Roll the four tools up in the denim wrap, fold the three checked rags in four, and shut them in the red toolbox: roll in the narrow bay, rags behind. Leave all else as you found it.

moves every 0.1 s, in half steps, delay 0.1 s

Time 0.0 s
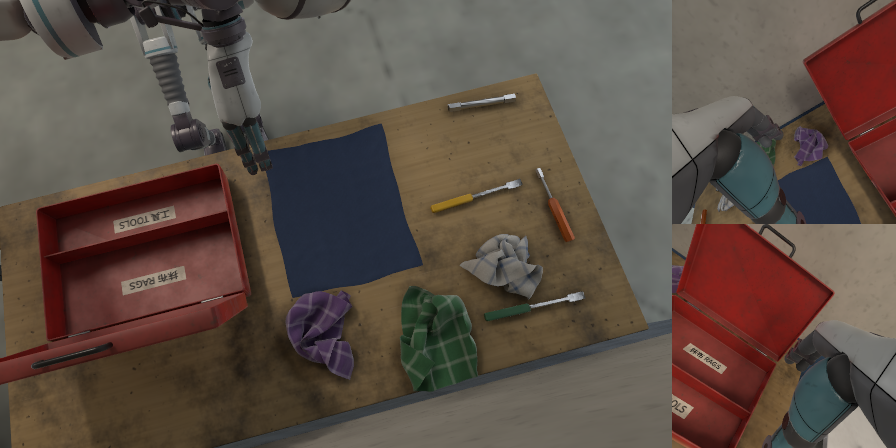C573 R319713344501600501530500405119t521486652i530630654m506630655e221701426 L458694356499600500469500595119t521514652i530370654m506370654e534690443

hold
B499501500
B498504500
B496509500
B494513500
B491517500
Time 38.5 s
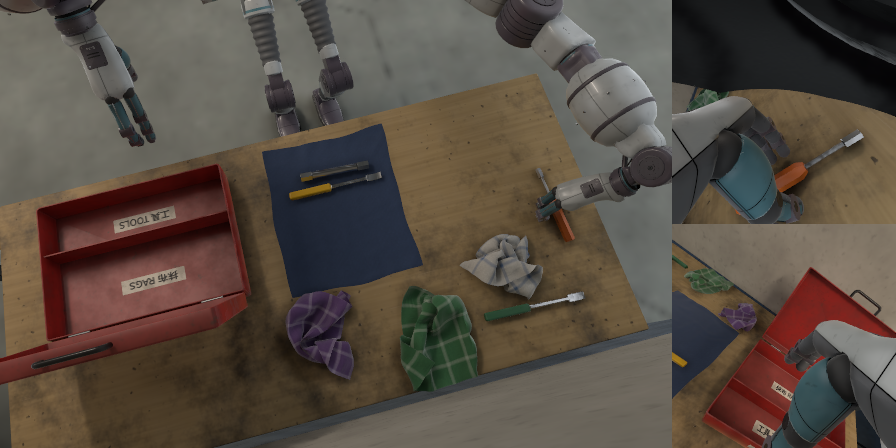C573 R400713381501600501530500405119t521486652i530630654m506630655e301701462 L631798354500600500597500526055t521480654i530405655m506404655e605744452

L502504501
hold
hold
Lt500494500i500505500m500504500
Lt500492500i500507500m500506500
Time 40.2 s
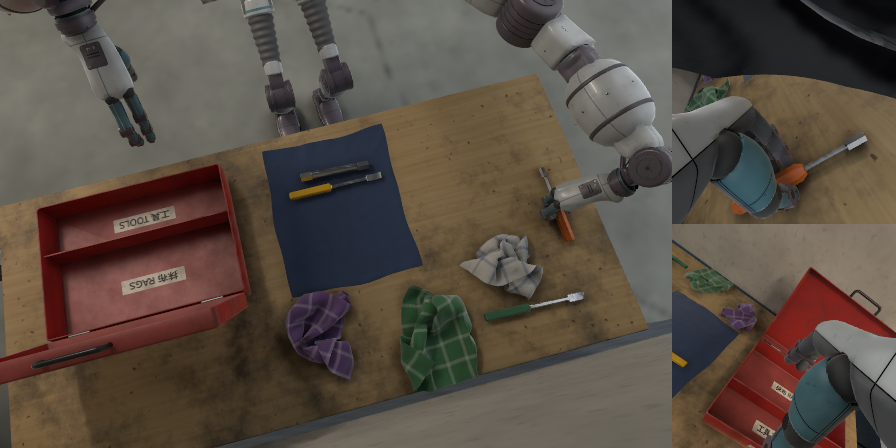C573 R400713380501600501530500405119t521486652i530630654m506630655e301701462 L631799354500600500597500526020t521466653i530425655m506425654e606745453

Lt501482496i499512497m500503499
Lt502477493i499515495m500506497
Lt502479494
Lt503479494i500516495m500507498
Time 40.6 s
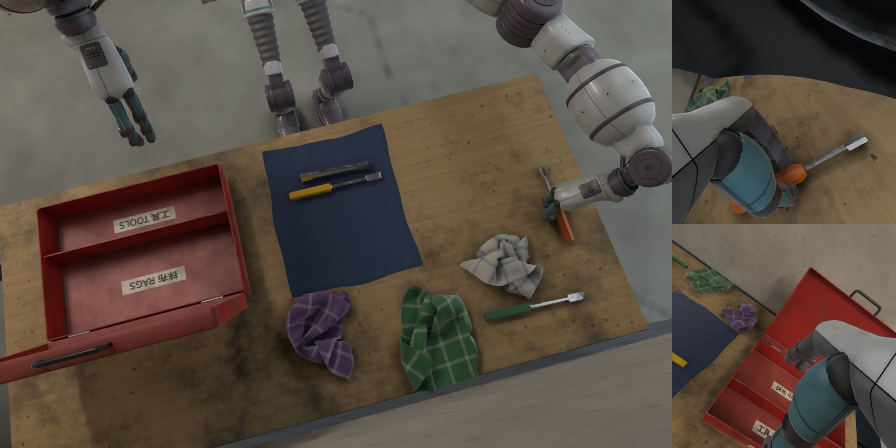C573 R400713381501600501530500405119t521486652i530630654m506630655e301701462 L631799354500600500597500526017t521463653i530426655m506425654e606745453

Lt502484496i500513496m500504499
Lt502488497i500509497m500503499
Lt501493499i500506498m500501500
L500500500
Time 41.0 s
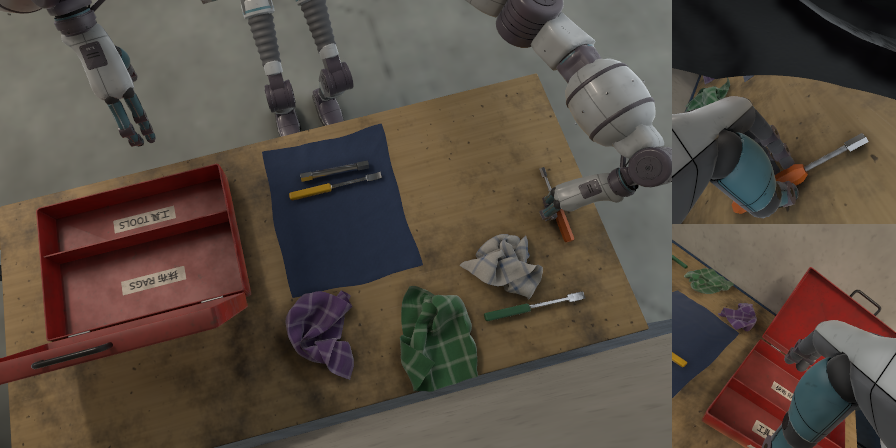C573 R400713381501600501530500405119t521486652i530630654m506630655e301701462 L631799354500600500597500526017t521463653i530427655m506426654e606745453

L500494500
L500482500
L500468500t501493498i499505498
L500456500t501494499i499504499m500502500
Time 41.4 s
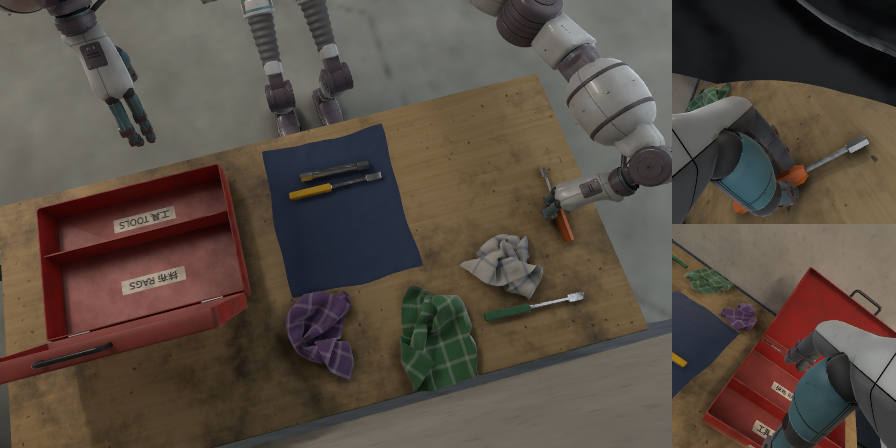C573 R400713380501600501530500405119t521486652i530630654m506630655e301701462 L631798354500600500597500526014t521461653i530429654m506426654e606744453

L500446500i500502500
L498442499500498500500t500497500i500502500
L494446501t499503501i500498501
L494468501t499500501i500500501m500504500
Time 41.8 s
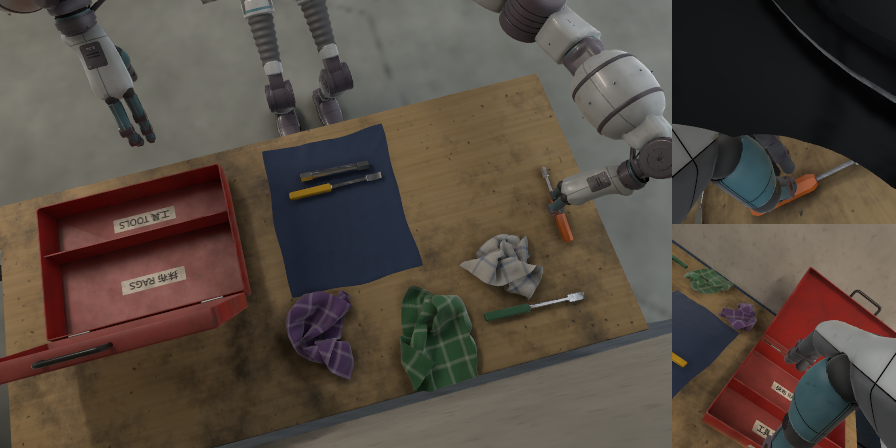C573 R400713381501600501530500405119t521486652i530630654m506630655e301701462 L631788354501600500596500526005t522456652i530433653m506428654e607740453

L497488501t499498501i500502501
Li500504500m500505500
Lt500499500i500499500m500498500
Lt500504500i500491500m500493500
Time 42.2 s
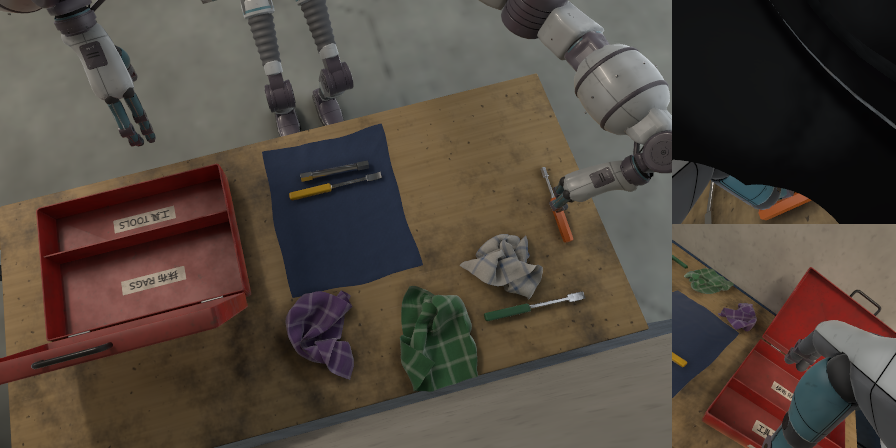C573 R400713381501600501530500405119t521486652i530630654m506630655e301701462 L630783354501600500596500527001t521455653i530434655m506432654e607738454

L500502500t500508500i500487500m500490500
L500504500500502500500t500511500i500486500m500489500
L503508499t500511500i500488500m500489500
L503510499500504500500t500512500i500489500m500489500
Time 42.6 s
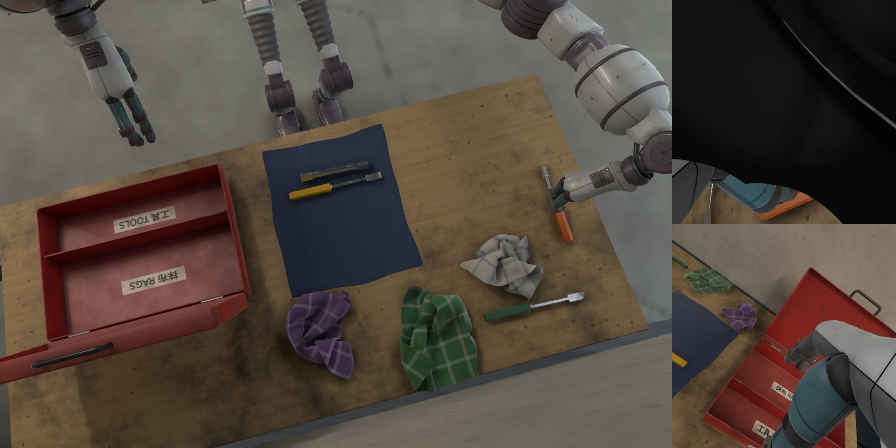C573 R400713381501600501530500405119t521486652i530630654m506630655e301701462 L630784354500600500596500526018t521461653i530423654m506423654e607739454

L503514499500504500500t500512500i500489500m500489500
L501514498500504500500
L504514498500504500500
L504512498500504500500
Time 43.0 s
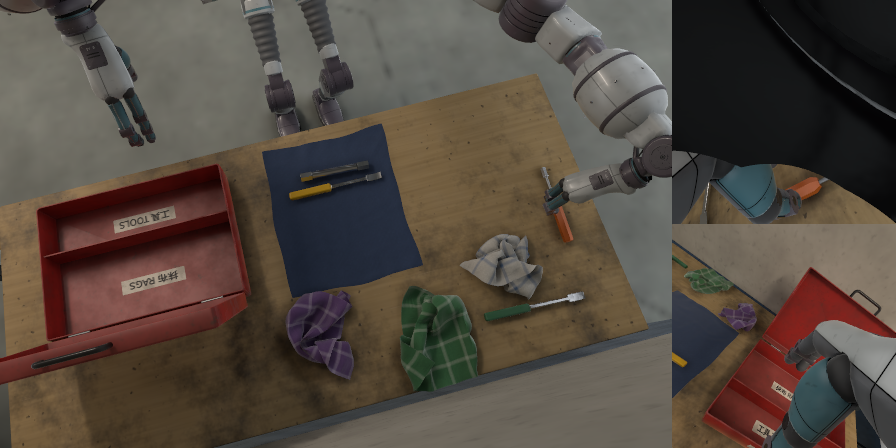C573 R400713381501600501530500405119t521486652i530630654m506630655e301701462 L631786354500600499597500524045t521475653i530409654m506409654e606739452

L503512499500504500500
L503512499500504500500
L503510499500504500500
L501508498
